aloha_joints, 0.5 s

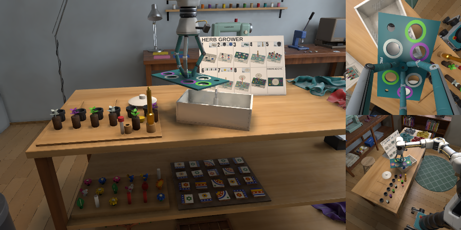R joints 68 59 -75 85 79 -86 -75, 598 -455 170, -1 0 -100, -18 98 0, 22, tips 0 -18 199, 15 9 199, -15 8 199. Torso joints 506. Base. Camera -301 -303 408, 91 -9 -41, -11 -99 -2
[1.190, 1.023, -1.305, 1.489, 1.378, -1.496, -1.302, 0.13, 0.000, -0.018, 0.199, 0.015, 0.009, 0.199, -0.015, 0.008, 0.199, 0.506, 0.000, 0.000, 0.000]

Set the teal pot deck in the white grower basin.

[1.180, 1.159, -1.285, 1.495, 1.422, -1.488, -1.846, 0.04, 0.000, -0.009, 0.196, 0.004, 0.001, 0.195, -0.004, 0.001, 0.194, 0.506, 0.000, 0.000, 0.000]
